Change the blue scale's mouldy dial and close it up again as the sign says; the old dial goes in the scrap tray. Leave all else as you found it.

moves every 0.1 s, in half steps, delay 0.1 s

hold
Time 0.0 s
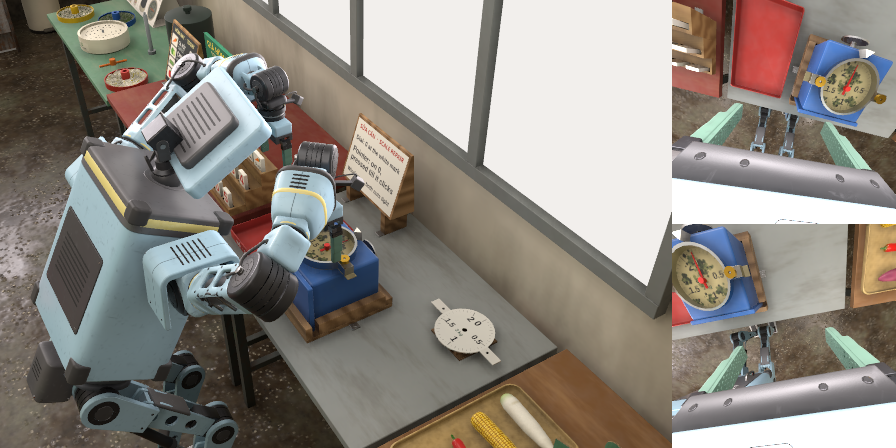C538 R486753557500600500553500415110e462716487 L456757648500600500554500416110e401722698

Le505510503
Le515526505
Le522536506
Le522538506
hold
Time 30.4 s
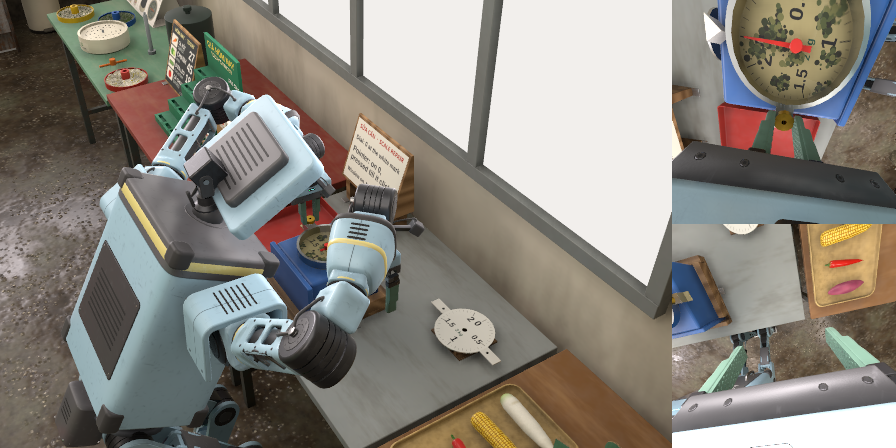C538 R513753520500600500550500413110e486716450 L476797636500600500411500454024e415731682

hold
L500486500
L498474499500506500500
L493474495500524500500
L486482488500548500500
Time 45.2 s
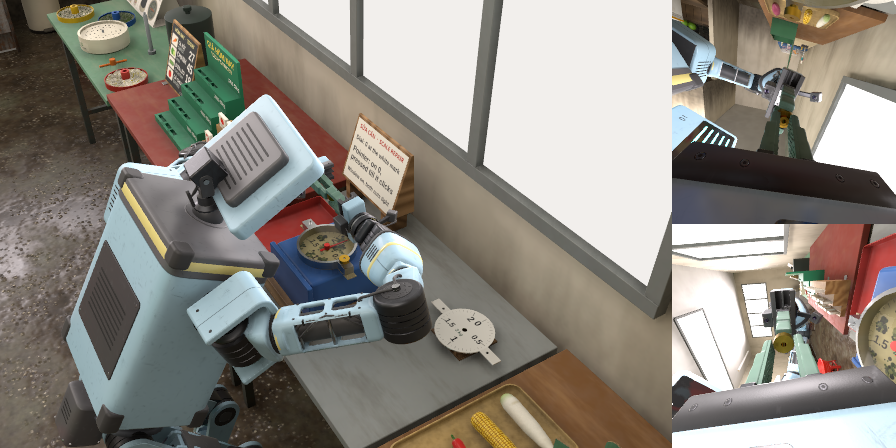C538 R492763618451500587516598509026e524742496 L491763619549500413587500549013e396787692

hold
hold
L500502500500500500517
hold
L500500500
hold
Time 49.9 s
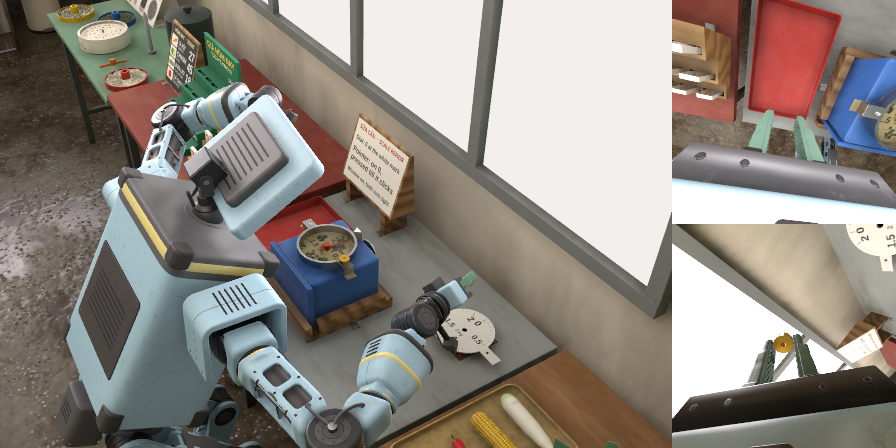C538 R565770545561520577438572531026e493758436 L449783673500600500549500413030e382757696

R490530528514500534500
R486528533513498536500
R481528540513498536500
R474526546511498535500
R469526552509494534500
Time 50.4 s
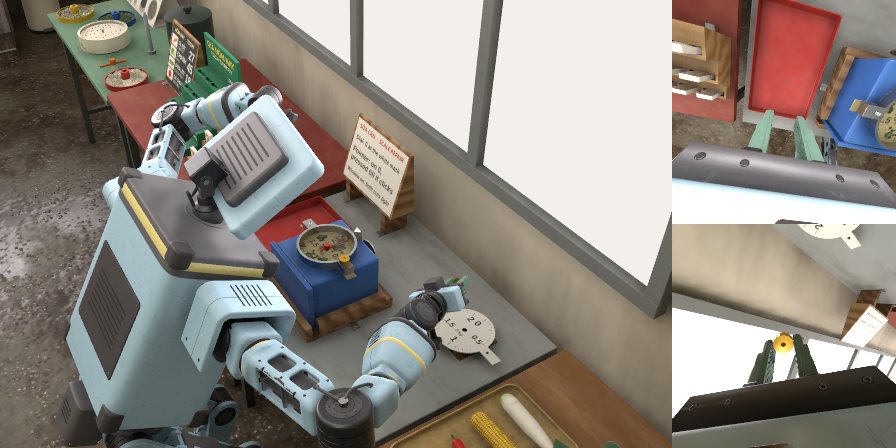C538 R562777553554528580419545539026e499751442 L449783673500600500549500413030e382757696

R466522555509492536500
R460520559507490535500
R457516560504490532500
R472510540502492520500
hold
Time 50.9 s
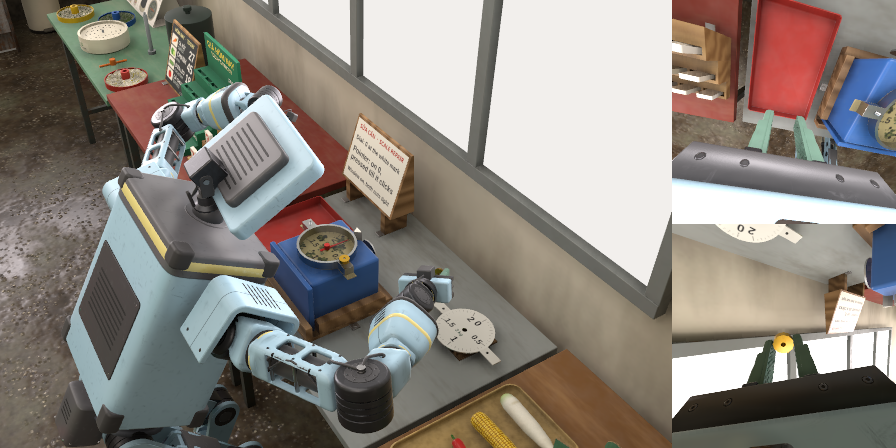C538 R553782567539536585408518535026e505744451 L449783673500600500549500413030e382757696

hold
hold
R500500500
hold
R507496488501506503500
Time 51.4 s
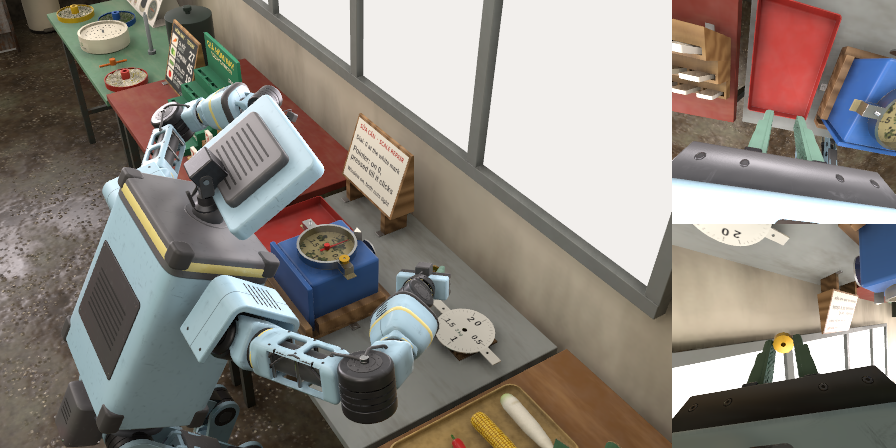C538 R552783569536537586407514533026e506742453 L449783673500600500549500413030e382757696

R522486468506516507500
R538478440512528514500e470528457
R548476412518538520500e454544439
R547482392521544528500
R533492390521542533500
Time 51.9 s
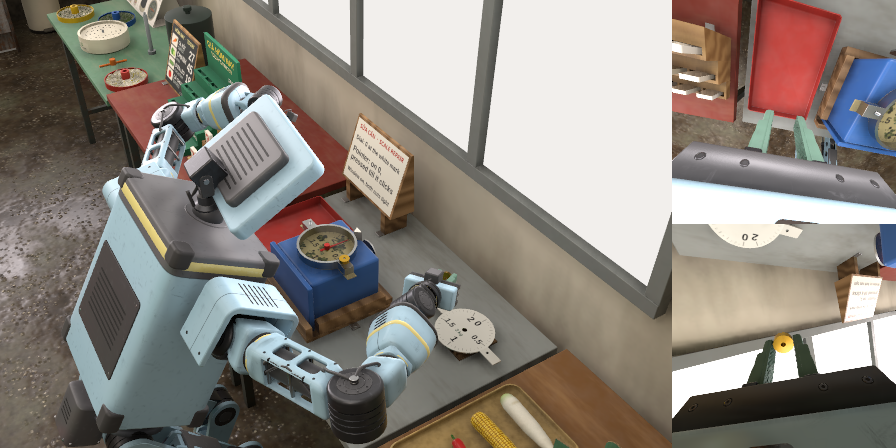C538 R560779554551534579416499554026e497752440 L449783673500600500549500413030e382757696

R518504395522536535500e441654449
R500518400524530540500
R486530410526524546500 L500500500
R470534427528518547500
R468532447523512538500
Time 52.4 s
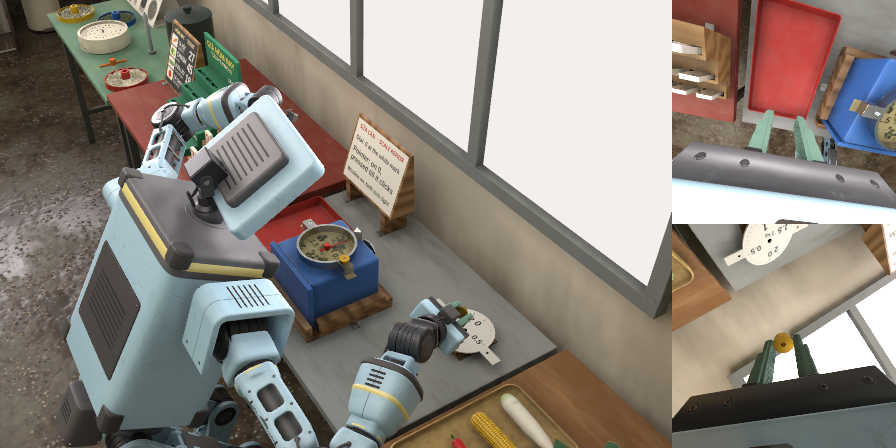C538 R562782530559537572440461570026e484785433 L449783672500600500549500413030e382757696

R482518475511506520500
R494506493
hold
R501500498500500500500
hold
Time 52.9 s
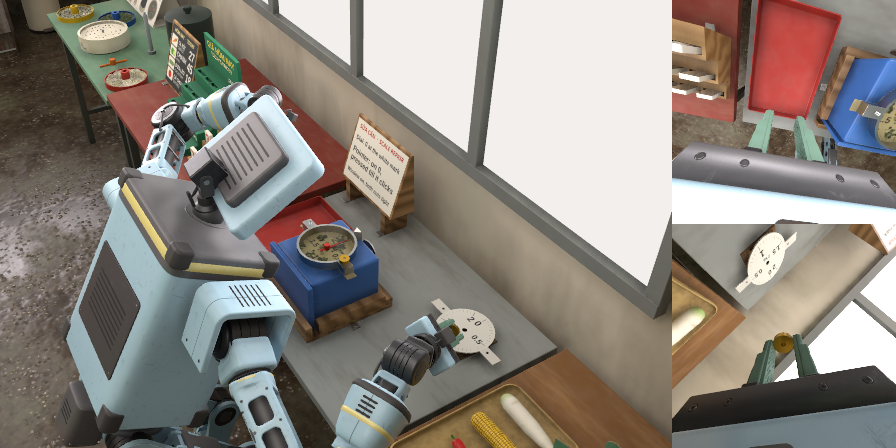C538 R557786524556540573452444568026e477795433 L449783673500600500549500413030e382757696

hold
R474514500516498520500
R449528503529496538500
R437526521535490545500
R433514546536484543500
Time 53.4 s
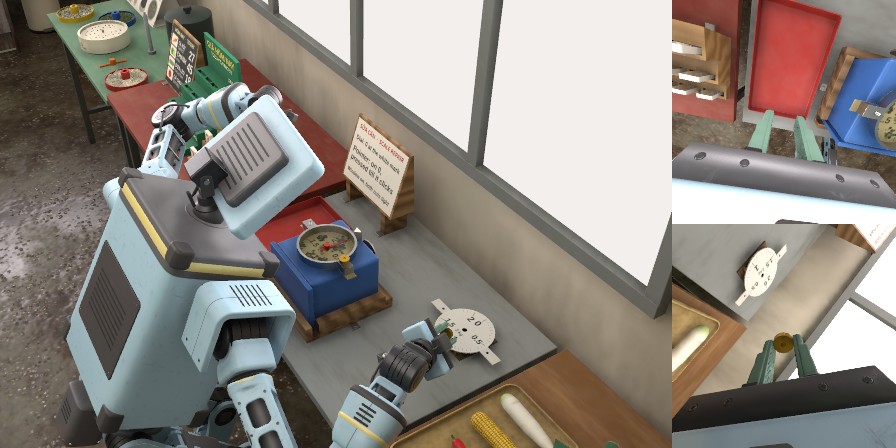C538 R550790524548538579462427558026e471803434 L449783672500600500549500413030e382757696

R432502574535478541500
R435490594533472535500
R436480606528468531500
R441472605523468527500
R446470599517470522500
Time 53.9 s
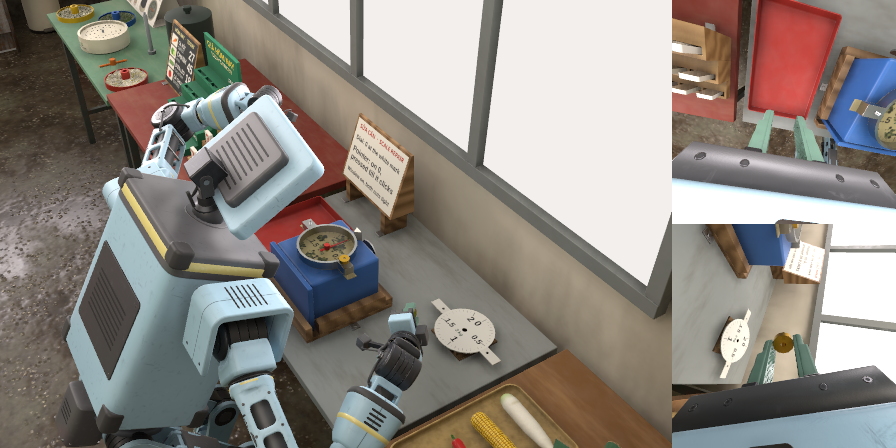C538 R534789544519525595480406528026e477804438 L449783672500600500549500413030e382757696

R452472588513472516500
R451474586509472515500e568522565
R448474587505470515500e566546591
R444474592502468516500e567540599
R436474595499466517500e569520605
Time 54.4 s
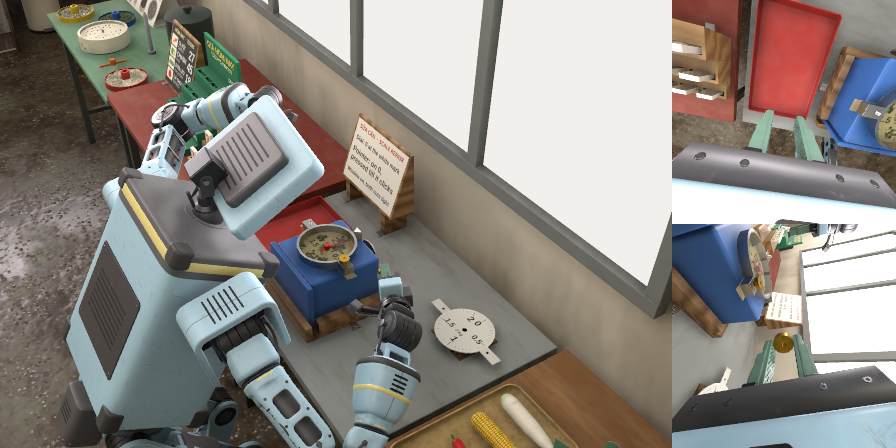C538 R520781569489515598491401514026e496806452 L449783672500600500549500413030e382757696

R429476596494466519500e569506609
R425480592488466519500e563496613
R418484592482464516500
R414488586475466513500
R408492581469468511500
